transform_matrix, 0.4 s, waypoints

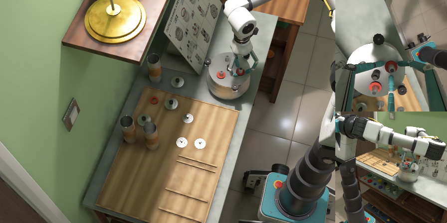R 380 -277 134, -7 3 -100, -54 84 6, 42, tips 0 -28 200, 23 14 199, -23 13 200. Base. Camera 292 788 1747, 17 -44 -88, -96 -29 -4
matrix: -0.836 -0.544 -0.068 0.380 -0.547 0.837 0.029 -0.277 0.042 0.061 -0.997 0.134; gripper: 0.042; thumb: 0.000 -0.028 0.200; index: 0.023 0.014 0.199; middle: -0.023 0.013 0.200
base: 0.000 0.000 0.000

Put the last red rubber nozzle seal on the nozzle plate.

matrix: -0.836 -0.544 -0.068 0.379 -0.547 0.837 0.029 -0.276 0.042 0.062 -0.997 0.140; gripper: 0.041; thumb: 0.000 -0.027 0.200; index: 0.023 0.013 0.200
